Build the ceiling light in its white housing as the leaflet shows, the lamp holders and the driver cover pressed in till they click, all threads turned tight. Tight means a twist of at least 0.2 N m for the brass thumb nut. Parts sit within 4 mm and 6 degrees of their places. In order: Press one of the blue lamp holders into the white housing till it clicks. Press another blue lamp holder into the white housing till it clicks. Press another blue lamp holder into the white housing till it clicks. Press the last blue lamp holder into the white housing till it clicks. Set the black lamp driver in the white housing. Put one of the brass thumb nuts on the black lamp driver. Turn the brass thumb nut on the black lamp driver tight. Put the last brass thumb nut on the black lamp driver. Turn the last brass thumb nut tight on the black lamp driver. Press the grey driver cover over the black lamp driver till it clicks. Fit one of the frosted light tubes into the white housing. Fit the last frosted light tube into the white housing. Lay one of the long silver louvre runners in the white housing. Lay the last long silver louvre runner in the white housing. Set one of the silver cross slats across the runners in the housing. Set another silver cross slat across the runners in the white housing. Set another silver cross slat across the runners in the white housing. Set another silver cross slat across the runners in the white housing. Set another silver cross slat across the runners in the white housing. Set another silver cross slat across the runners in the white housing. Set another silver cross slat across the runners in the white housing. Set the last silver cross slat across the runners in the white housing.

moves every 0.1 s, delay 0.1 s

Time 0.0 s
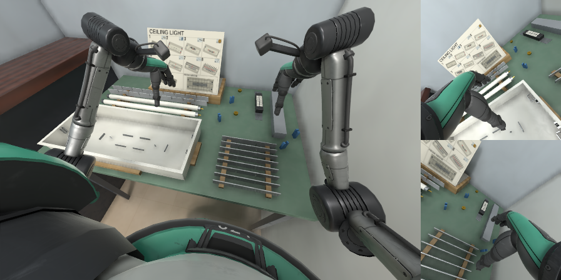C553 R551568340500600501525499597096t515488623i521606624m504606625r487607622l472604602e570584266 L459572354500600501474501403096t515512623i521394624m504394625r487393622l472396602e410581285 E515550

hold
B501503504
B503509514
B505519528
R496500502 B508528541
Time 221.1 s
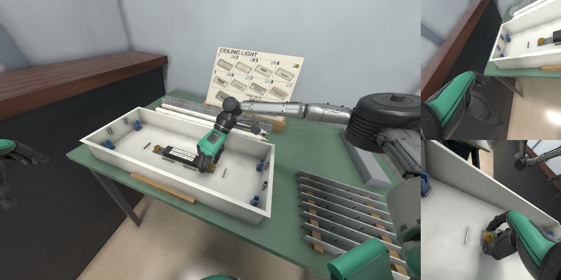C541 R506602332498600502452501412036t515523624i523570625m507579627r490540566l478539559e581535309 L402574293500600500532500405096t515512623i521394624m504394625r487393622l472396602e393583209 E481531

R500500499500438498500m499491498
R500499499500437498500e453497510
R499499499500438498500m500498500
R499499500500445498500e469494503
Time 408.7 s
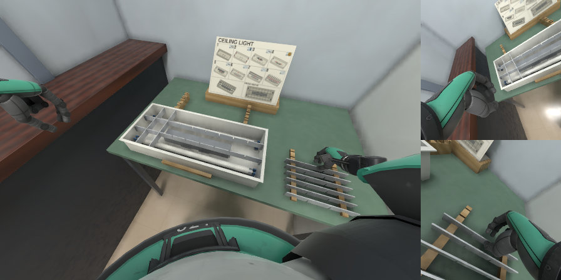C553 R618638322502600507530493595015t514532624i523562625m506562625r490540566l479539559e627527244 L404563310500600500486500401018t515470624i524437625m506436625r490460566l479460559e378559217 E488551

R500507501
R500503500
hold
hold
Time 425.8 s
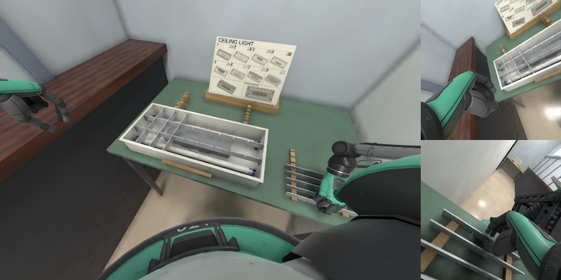C553 R606641283498600493470492405014t515532624i523562625m507561625r490540566l478539560e625533260 L404563310500600500486500401018t515470624i524437625m506436625r490460566l479460559e378559217 E488551

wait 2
Rt500505500i500495500m500496500
hold
Rt500505500i500495500m500496500
Rt500505500i500495500m500496500
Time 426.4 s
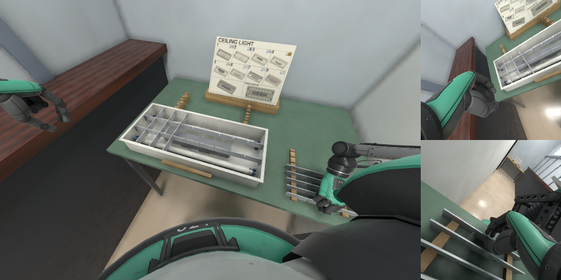C553 R606641284498600493470492405006t516536624i523557625m507558625r490540566l478539560e625533260 L404563310500600500486500401018t515470624i524437625m506436625r490460566l479460559e378559217 E488551

Rt499504500i500495500m500496500
Rt499501500i500495500m500496500
R500497500t500499499i500499499m500495500
R500493500t502518493i498492496m499494496r500500499l500500499
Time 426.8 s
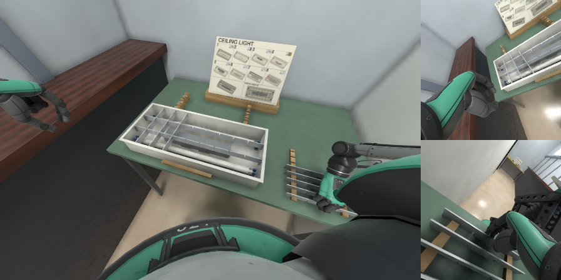C553 R606641284498600493470492405001t515538625i524553626m507554625r490540566l478539560e626533260 L404563310500600500486500401018t515470624i524437625m506436625r490460566l479460559e378559217 E488551

R497485502500501501500t504535483i496486493m498488492r500500497l501500497
R492475505500502501500t506544474i495480490m498484489
R486465509500504500500t507541475m499482489r500500497l501501497
R480460513499506500500i496477489r500500497l501501498
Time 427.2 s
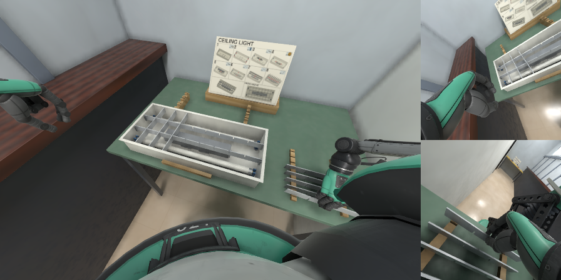C553 R604633285497600493468492405000t515542624i523553625m505553624r490540563l479539557e626528257 L404563310500600500486500401018t515470624i524437625m506436625r490460566l479460559e378559217 E488551

R474460517499508500500t506539476i495478489l500500498
R470464520500510500500r500500497l500500498
R466471523500511500500
R461480526500512500500r500501497l500501498
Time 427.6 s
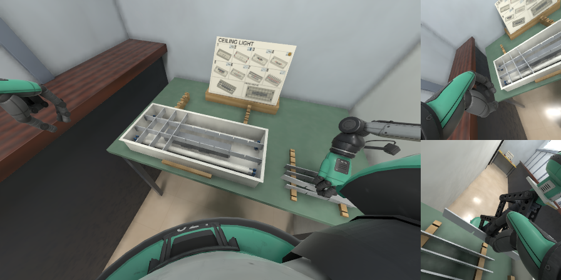C553 R593617292497600493457493410000t516542624i523553626m507553624r490540560l479540554e626526256 L404563310500600500486500401018t515470624i524437625m506436625r490460566l479460559e378559217 E488551

R457487528500513500500
R455491529500514500500
R454493528500515501500r500501498l500501498
R453494528500515501500
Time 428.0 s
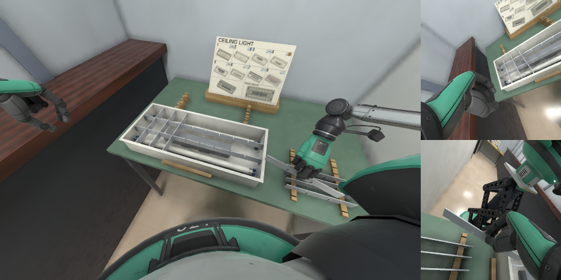C553 R575612303496600493441492420000t516542624i523553626m507553624r490541558l478541552e624534264 L404563310500600500486500401018t515470624i524437625m506436625r490460566l479460559e378559217 E488551

R453495528501515500500
R454495528501515500500i495478488r500502499
R454496527501515500500
R453497527501516500500
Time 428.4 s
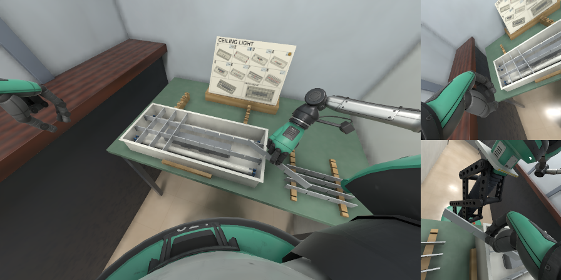C553 R555610315495600494425492435000t516541624i523553625m507553624r490543556l478542551e620544274 L404563310500600500486500401018t515470624i524437625m506436625r490460566l479460559e378559217 E488551

R452497527501516500500e484516524
R453497527501516500500e483514524
R453498527501516500500e481514524
R452500526501517500500
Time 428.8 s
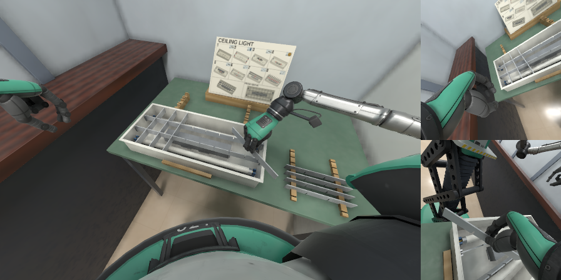C553 R535608326494600496412493454000t516541624i523553625m507553624r490543556l478542551e612551284 L404563310500600500486500401018t515470624i524437625m506436625r490460566l479460559e378559217 E488551

R452500526501517500500
R452501526501518500500
R452502526501518500500
R452502526502518500500
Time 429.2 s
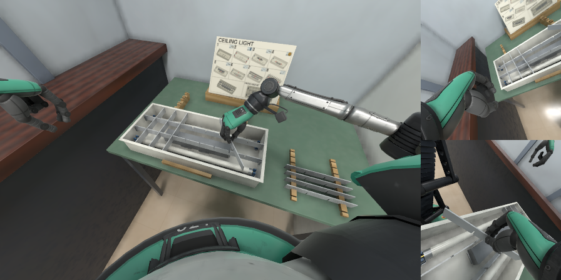C553 R515608337493600497403493477000t516541624i523553625m507553624r490543556l478542551e602557293 L404563310500600500486500401018t515470624i524437625m506436625r490460566l479460559e378559217 E488551

R452503525502518500500
R452503525502519500500e470505520
R452505524501519500500e468503519
R453505524502519500500
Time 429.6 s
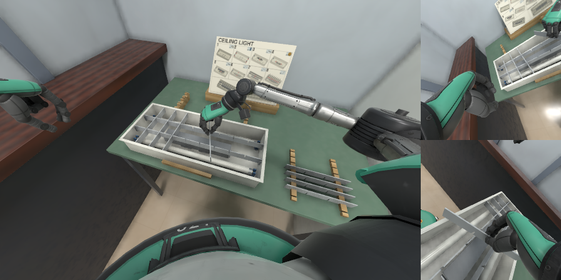C553 R495609347493600499400493503000t515541624i523553625m507553624r490543556l478542551e588560302 L404563310500600500486500401018t515470624i524437625m506436625r490460566l479460559e378559217 E488551

R457508521502518500500
R464511517502515500500
R475512512502511500500
R486510507502506500500
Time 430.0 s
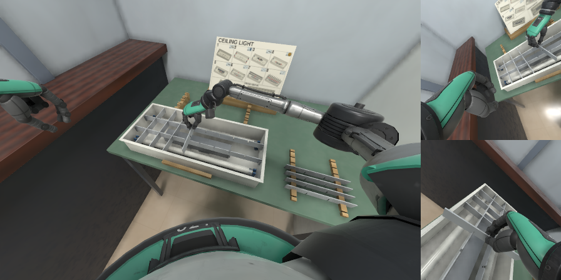C553 R478613355493600501404493526000t515542624i523553625m507553624r490543556l478542551e575562307 L404564310500600500486500401018t515470624i524437625m506436625r490460566l479460559e378559217 E488551

R495508503501503500500
hold
hold
hold
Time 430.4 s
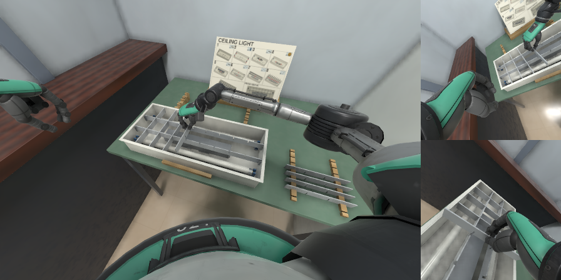C553 R475616356493600502405493530000t515541624i523553625m507553624r490543556l478542551e574563307 L404563310500600500486500401018t515470624i524437625m506436625r490460566l479460559e378559217 E488551

hold
hold
R501500500503499503500
R502500500506499505500
R502502500
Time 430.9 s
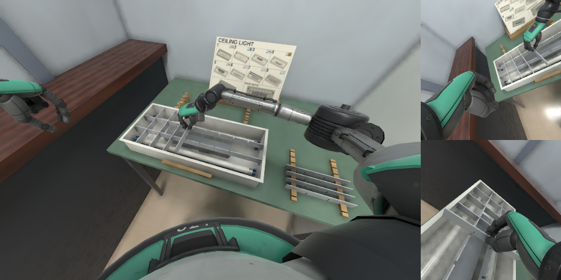C553 R475616356490599505405489529000t515541624i523553625m507553624r490543556l478542551e576564306 L404564310500600500486500401018t515470624i524437625m506436625r490460566l479460559e378559217 E488551

R501504500
R500504500
R500504499
R500503498
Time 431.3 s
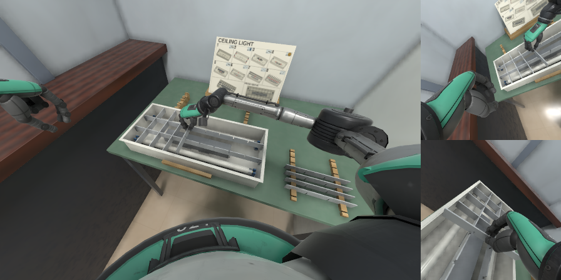C553 R476617357489599507405487529000t515541624i523553625m507553624r490543556l478542551e576565305 L404564310500600500486500401018t515470624i524437625m506436625r490460566l479460559e378559217 E488551

R500502498
R500502498
R500503499499500501500
R500505500498500501500
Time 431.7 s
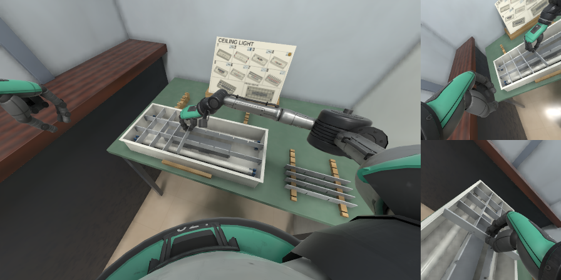C553 R475618356489599507405487529000t515541624i523553625m507553624r490543556l478542551e576565305 L404563310500600500486500401018t515470624i524437625m506436625r490460566l479460559e378559217 E488551

R500505501497500501500
R500505501
R500505501
R500503501
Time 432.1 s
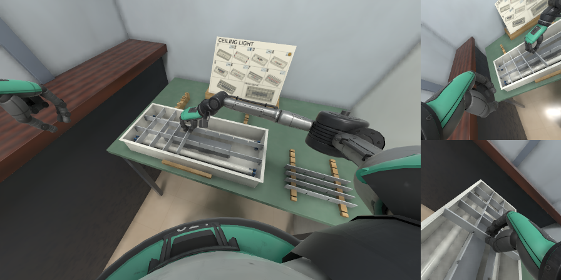C553 R475621356487599504405487529000t515541624i523553625m507553624r490543556l478542551e575566305 L404564310500600500486500401018t515470624i524437625m506436625r490460566l479460559e378559217 E488551

hold
hold
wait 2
R500499499499501500500t505539477i495479489m498481488
R500500499
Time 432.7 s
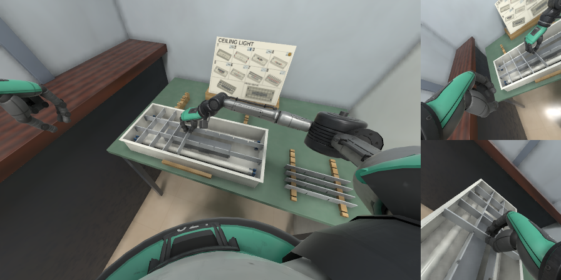C553 R475621356487599504405487529000t515541624i523553625m507553624r490543556l478542551e575566305 L404564310500600500486500401018t515470624i524437625m506436625r490460566l479460559e378559217 E488551

R500502499
R500504500
R500506500
R500508500
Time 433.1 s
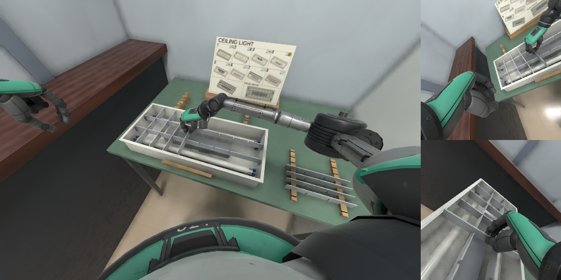C553 R475623356487599503405487530000t515541624i524552625m505553624r490543556l478542551e575567304 L404564310500600500486500401018t515470624i524437625m506436625r490460566l479460559e378559217 E488551

R500507499
R500506499
R500504500
R500503500
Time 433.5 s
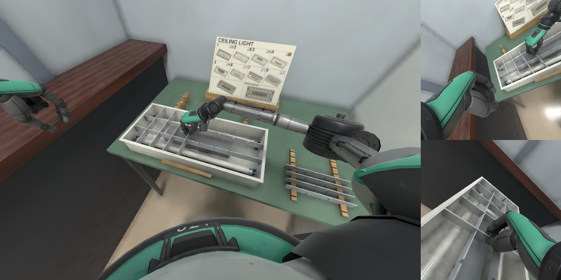C553 R475626356487599503405487530000t515541624i524553625m505553624r490543556l478542551e574568304 L404564310500600500486500401018t515470624i524437625m506436625r490460566l479460559e378559217 E488551

R500501500
hold
hold
R500500500t502521491i497489495m500490495
Rt500501500i500499500m500499500
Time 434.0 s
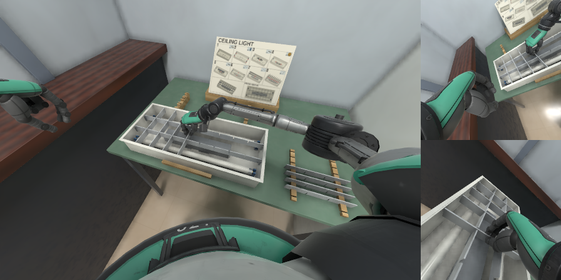C553 R475626356487599503405487530000t515541624i524553625m506553624r490543556l478542551e574568304 L404564310500600500486500401018t515470624i524437625m506436625r490460566l479460559e378559217 E488551

Rt500499500i500501500m500501500
Rt500499500i500502500m499502500
Rt500499499i500502499m500502499
Rt500498500i500502500m500502500
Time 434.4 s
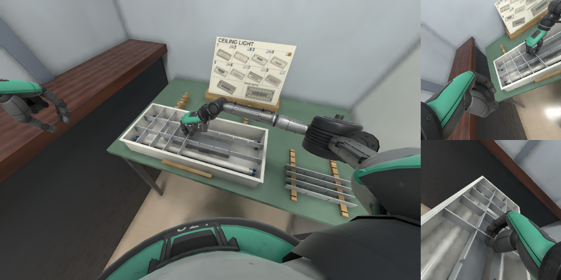C553 R475626356487599503405487530002t515538624i524555625m505555625r490543556l478542551e574568304 L404564310500600500486500401018t515470624i524437625m506436625r490460566l479460559e378559217 E488551

Rt500494500i500507500m500506500r500498504l500499503
Rt500494500
Rm501504500r500498507l501498506
Rt500498500r500500504l501499504
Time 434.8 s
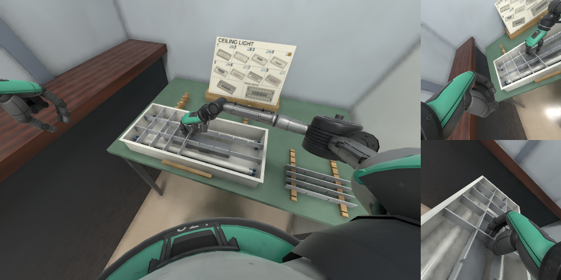C553 R475626356487599503405487530014t515533624i524562625m505561625r490541560l478540554e574568304 L404564310500600500486500401018t515470624i524437625m506436625r490460566l479460559e378559217 E488551

Rr500500504l500500503
Rl500500502
R500499500r500500502
R500497500
R501492499r500499501l501500501
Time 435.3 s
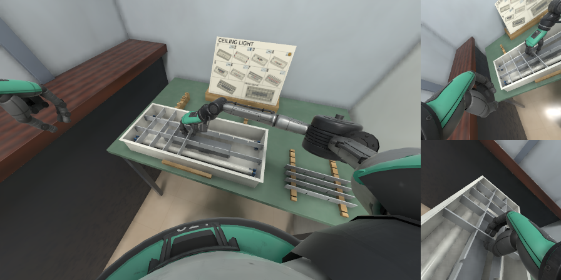C553 R475626356487599503405487530015t515532624i524562625m506561625r490541565l478539558e574568304 L404564310500600500486500401018t515470624i524437625m506436625r490460566l479460559e378559217 E488551

R504485498500499499500r500499501
R511480495500496499500e513488502
R522478491499491499500
R535481486499487498500
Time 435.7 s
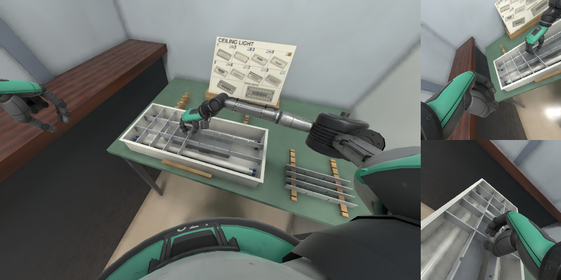C553 R478620355488599503404488526015t515532624i524562625m506561625r490540566l479539559e580564304 L404564310500600500486500401018t515470624i524437625m506436625r490460566l479460559e378559217 E488551

R544485481499483498500
R549490478499481498500
R551493477499480498500
R552494477499480499500
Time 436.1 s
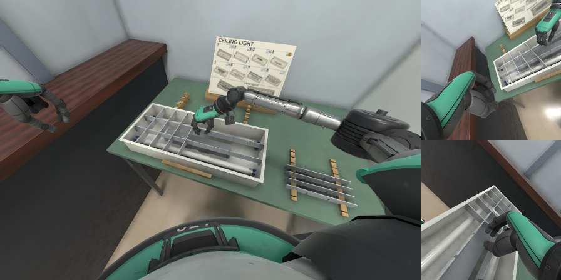C553 R497614347491600501400491503015t515532624i524562625m506561625r490540566l479540559e594560298 L404563310500600500486500401018t515470624i524437625m506436625r490460566l479460559e378559217 E488551

R552495476498480499500
R552496476498481499500
R552497476499481499500
R552498476499481499500e525484480
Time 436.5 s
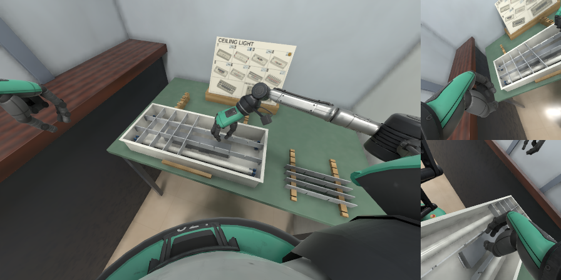C553 R518612337493600498403492476015t515532624i524562625m506561625r490540566l479540559e606556289 L404563310500600500486500401018t515470624i524437625m506436625r490460566l479460559e378559217 E488551

R551498475499482499500
R551499475499482500500
R552499475499482500500
R552501475499482500500
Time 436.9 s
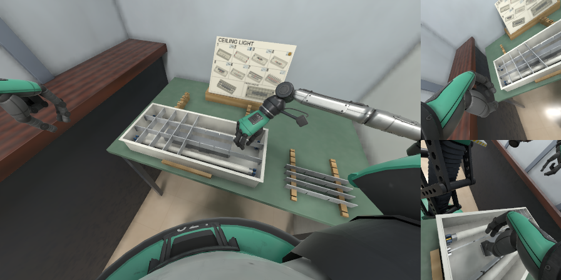C553 R540611327494600497413493451015t515532624i524562625m506561625r490540566l479540559e615549280 L404563310500600500486500401018t515470624i524437625m506436625r490460566l479460559e378559217 E488551

R551501475499483500500
R551502474499483500500
R551503474499483500500
R551504474499484500500
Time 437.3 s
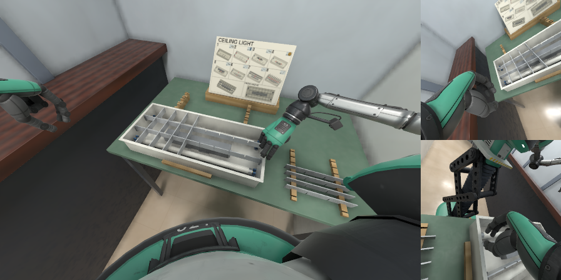C553 R561612317495600496427493432015t515532624i524562625m506561625r490540566l479540559e621541271 L404563310500600500486500401018t515470624i524437625m506436625r490460566l479460559e378559217 E488551

R551504474499484500500
R551504473499484500500
R551505473499484500500
R548510473499485500500
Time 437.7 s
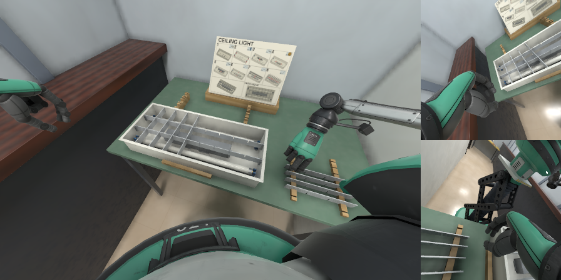C553 R582614306496600494444492417015t515532624i524562625m506561625r490540566l479540559e625533262 L404563310500600500486500401018t515470624i524437625m506436625r490460566l479460559e378559217 E488551

R545516475500486499500
R541525477500488499500
R536534480500489500500
R529539484499491500500
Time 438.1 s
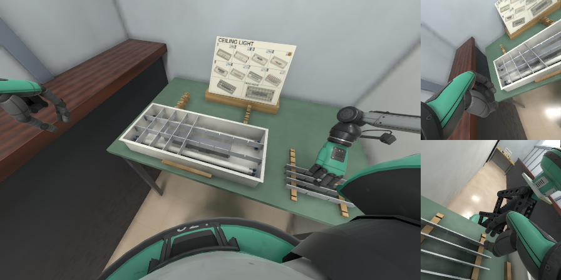C553 R600622296497600493461493408015t515532624i524562625m506561625r490540566l479540559e626530259 L404563310500600500486500401018t515470624i524437625m506436625r490460566l479460559e378559218 E488551

R522538487499493500500
R514533491500495499500
R506525495
R501517497
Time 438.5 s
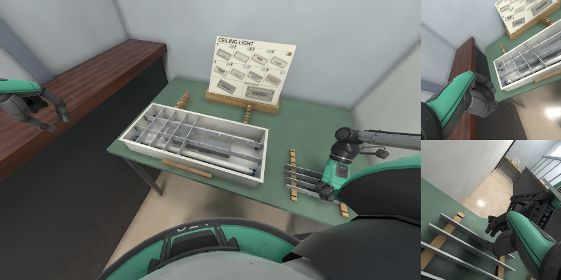C553 R608637292497600492470492405015t515532624i524562625m506561625r490540566l479540559e625535262 L404563310500600500486500401018t515470624i524437625m506436625r490460566l479460559e378559217 E488551

R500510499
R500505499
R500502500
hold
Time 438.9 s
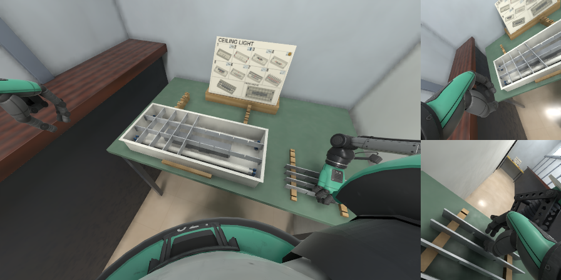C553 R609641291498600493470492405015t515532624i524562625m506561625r490540566l479540559e625537263 L404563310500600500486500401018t515470624i524437625m506436625r490460566l479460559e378559217 E488551

hold
hold
Rt500505500i500495500m500496501
hold
Ri499494500m500495500
